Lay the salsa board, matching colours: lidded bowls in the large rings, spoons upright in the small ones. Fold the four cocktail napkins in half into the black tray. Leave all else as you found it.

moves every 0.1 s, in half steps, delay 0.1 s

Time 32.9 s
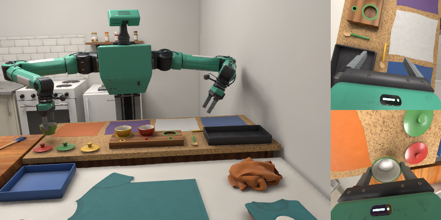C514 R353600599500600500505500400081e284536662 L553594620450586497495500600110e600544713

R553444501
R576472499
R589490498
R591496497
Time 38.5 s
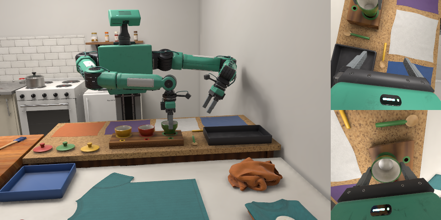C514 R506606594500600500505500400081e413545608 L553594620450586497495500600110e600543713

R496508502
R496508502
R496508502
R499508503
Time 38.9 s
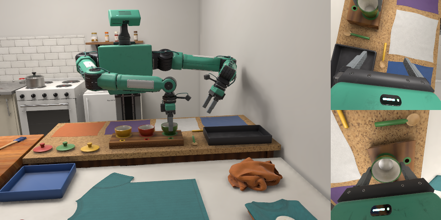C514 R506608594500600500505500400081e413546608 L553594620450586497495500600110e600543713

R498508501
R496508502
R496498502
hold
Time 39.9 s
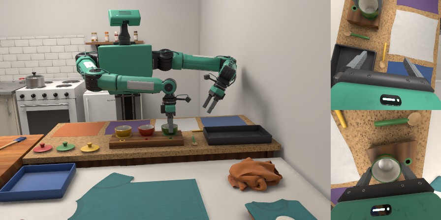C514 R506610594500600500505500400081e413546608 L553594620450586497495500600110e600543713

hold
R497498503
hold
hold
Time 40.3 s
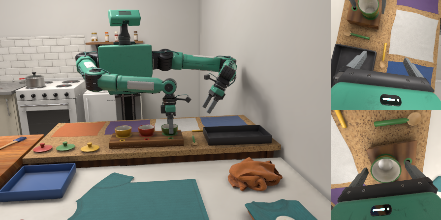C514 R506610594500600500505500400110e413546608 L553594620450586497495500600110e600543713

hold
R498482501
R497462503
R492440501
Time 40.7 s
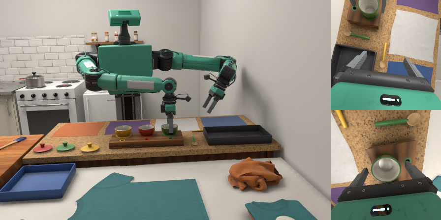C514 R506606594500600500505500400110e413545608 L553594620450586497495500600110e600543713

R483426501
R459432496
R433456492
R418478488498500501500
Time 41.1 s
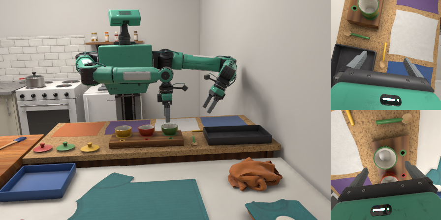C514 R498594593500600500505500400110e405538604 L553594620450586497495500600110e600543713

R421488489
R436492493
R452492495
R471494498
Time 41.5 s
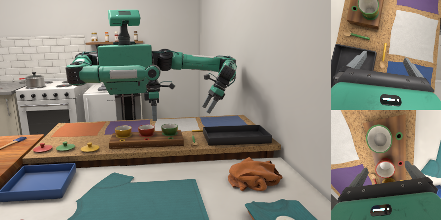C514 R485592591500600499505499400110e391537601 L553594620450586497495500600110e600543713

hold
hold
hold
R475500498500500500495
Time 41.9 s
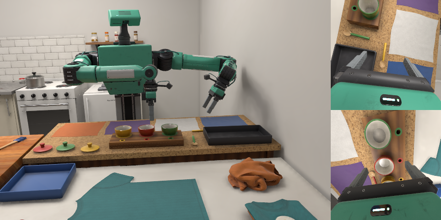C514 R484592591500600499505499400110e390537601 L553594620450586497495500600110e600543713

R448502492
R420504487502500499495
R403504484
R396504482500500500495
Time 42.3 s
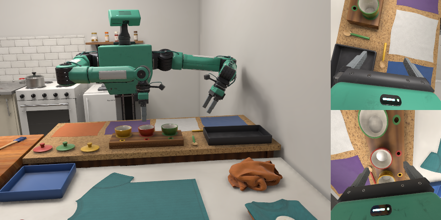C514 R467593588500600500505500400096e376538600 L553594620450586497495500600110e600543713

R396504482500500500500
R396506482500500500495
R396506482
R396506482501502502495
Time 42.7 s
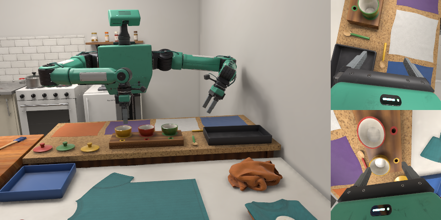C514 R448594584501600499506499400091e356538603 L553594620450586497495500600110e600543713

R396504482
R399504483502500499495
R396504482
R396504482500500500495
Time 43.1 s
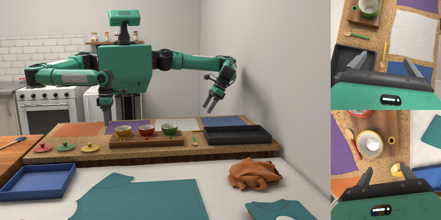C514 R427596580501600500505500400081e337539609 L553594620450586497495500600110e600543713

R396504482
R398506482501500502495
R396508482
R397512484500500500495
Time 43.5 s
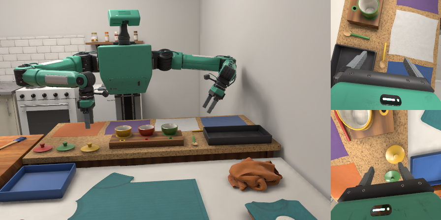C514 R406597576500600500505500400071e321539617 L553594620450586497495500600110e600543713

R400518485
R409526488500500500495
R419530490
R438528493500500500495
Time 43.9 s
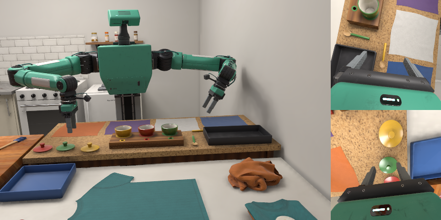C514 R387602573501600500505500400061e309541627 L553594620450586497495500600110e600543713

R456520495
R478510499501500502495
R492502501
R499498503500500500500
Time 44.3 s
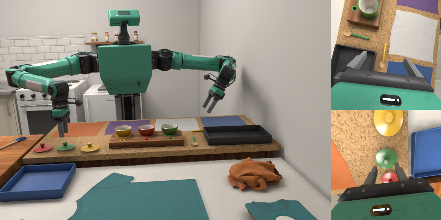C514 R381605572500600500505500400051e307542629 L553594620450586497495500600110e600543713

hold
R499502503
R502516499e509502491
R504532498500500500497e509506491
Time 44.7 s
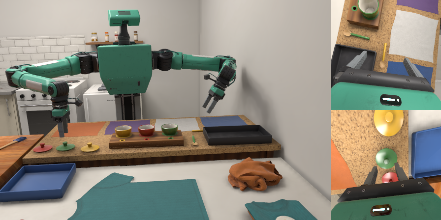C514 R381607572500600500505500400051e307542629 L553594620450586497495500600110e600543713

R504540498
R503542501
R501534502
R498524501497500499500
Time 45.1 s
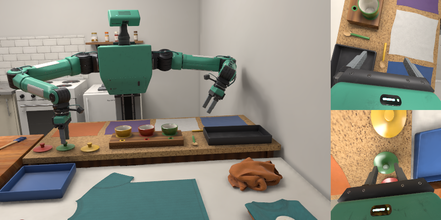C514 R382615572500600501505501400048e308544628 L553594620450586497495500600110e600543713

R498514501
R499504503
hold
hold
hold
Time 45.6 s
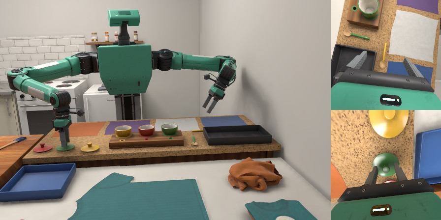C514 R382617572501600500505500400048e308545628 L553594620450586497495500600110e600543713

hold
hold
R500498500
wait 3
R499498503500500500495
hold
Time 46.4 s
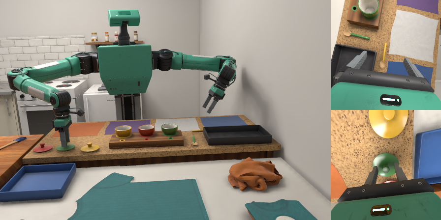C514 R382617571501600500505500400048e308545628 L553594620450586497495500600110e600543713

hold
R499500503500500500495
hold
R498498501500500500495
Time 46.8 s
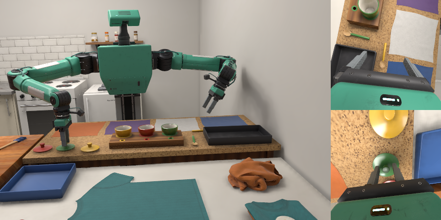C514 R382617571500600500505500400038e308545628 L553594620450586497495500600110e600543713

hold
R501498502500500500495
hold
R499500503500500500495
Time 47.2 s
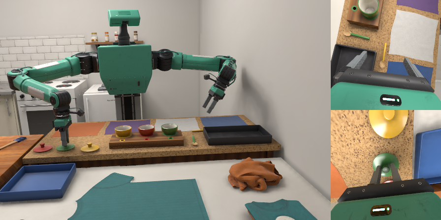C514 R382617571500600500505500400028e309545628 L553594620450586497495500600110e600543713

hold
R498498501500500500495
R498498501
R498498501500500500495
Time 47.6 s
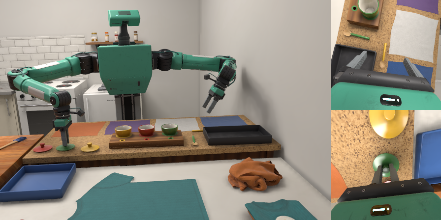C514 R382617571500600500505500400021e309545628 L553594620450586497495500600110e600543713

hold
hold
R499498503
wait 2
R501476502
R501452502
R503426501
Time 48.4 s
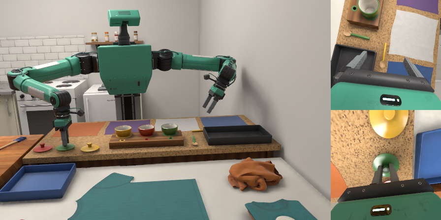C514 R382614571500600500505500400021e308544628 L553594620450586497495500600110e600543713

R506414504
R520410506
R537420510
R561444515e537476466
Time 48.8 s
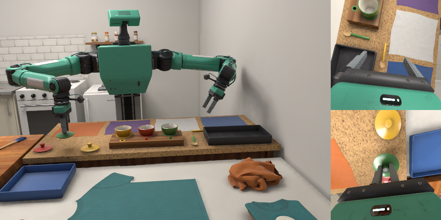C514 R385597572500600500505500400021e309538626 L553594620450586497495500600110e600543713

R580466517
R589484520
R591494519
R591498519
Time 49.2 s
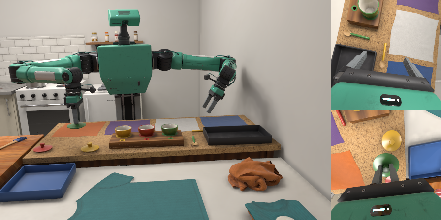C514 R402591575500600500505500400021e320536618 L553594620450586497495500600110e600543713

R592498521
R592500521
R592498521497500499500
R592498521e579498465
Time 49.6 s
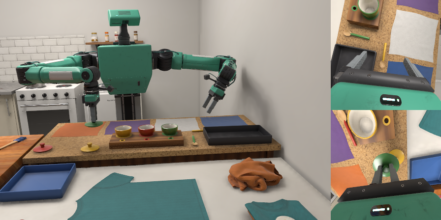C514 R421591579500600500505500400021e335537609 L553594620450586497495500600110e600543713

R589498520e580498469
R589498520e584500472
R589498520e585502475
R589498520e587502479
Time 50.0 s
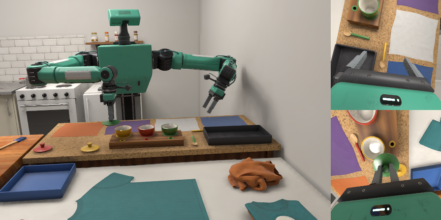C514 R441591583500600500505500400021e352537603 L553594620450586497495500600110e600543713

R589498520e589502483
R590498521e590498486
R590498521e590502491
R589494520e590502495
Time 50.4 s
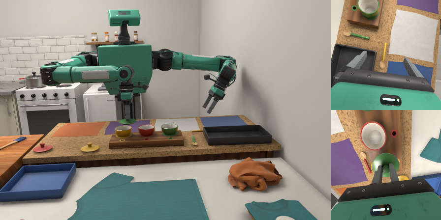C514 R460591587500600500505500400021e370537600 L553594620450586497495500600110e600543713

R589498520e590504500
R589498520e596502504
R589498520e595500508
R590496521
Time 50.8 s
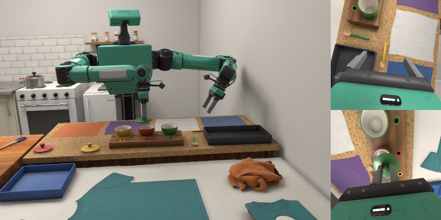C514 R480591591500600500505500400021e389537601 L553594620450586497495500600110e600543713

R589498520
R582502516
R571506512
R556508508
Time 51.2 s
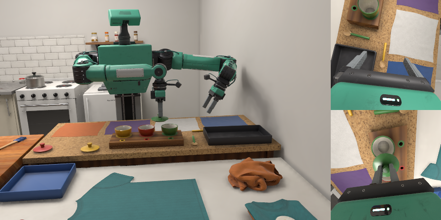C514 R498592594500600500505500400021e407537605 L553594620450586497495500600110e600543713

R539508505
R519504503
hold
hold
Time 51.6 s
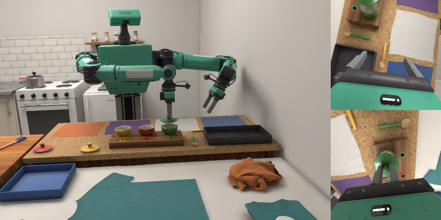C514 R506593595500600500505500400021e412537607 L553594620450586497495500600110e600543713

R496498502
hold
hold
R500516500
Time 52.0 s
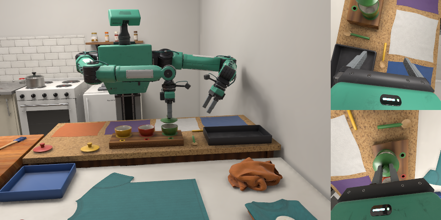C514 R506594595500600500505500400021e412537607 L553594620450586497495500600110e600543713

R502530499
R500524500
R498506501
hold
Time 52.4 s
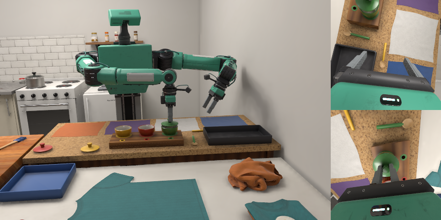C514 R506598594500600500505500400021e413540607 L553594620450586497495500600110e600543713

hold
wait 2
R499502503
R497506503
R496506502
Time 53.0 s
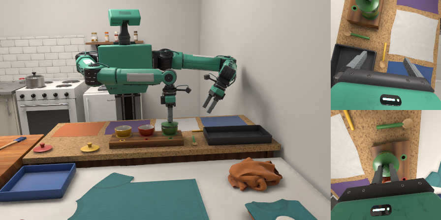C514 R506599594500600500505500400021e413540607 L553594620450586497495500600110e600543713

R496506502
R498506501
R499506503
R497506503
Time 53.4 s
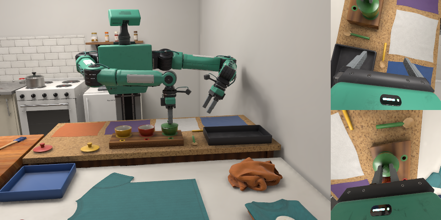C514 R506601594500600500505500400021e413541607 L553594620450586497495500600110e600543713

R496508502
R496498502
hold
hold
